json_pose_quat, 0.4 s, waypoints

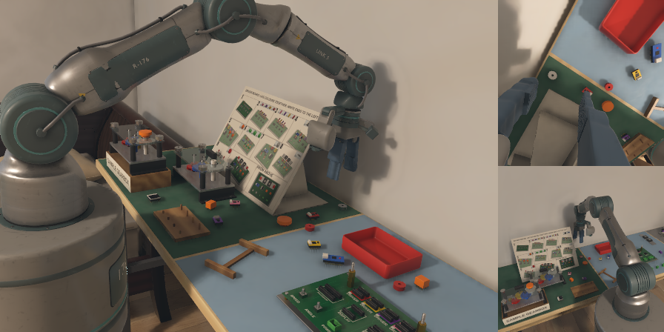R 670 264 929, -9 0 -100, -74 -67 6, 68. Base. Camera 326 -850 1363, 10 93 -35, 99 -9 5
{"arm": {"position": [0.670, 0.264, 0.929], "rotation": [0.016, 0.913, -0.406, -0.041], "gripper": 0.068}, "base": [0.000, 0.000, 0.000]}

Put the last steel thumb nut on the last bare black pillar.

{"arm": {"position": [0.680, 0.276, 0.855], "rotation": [0.013, 0.914, -0.404, -0.035]}}
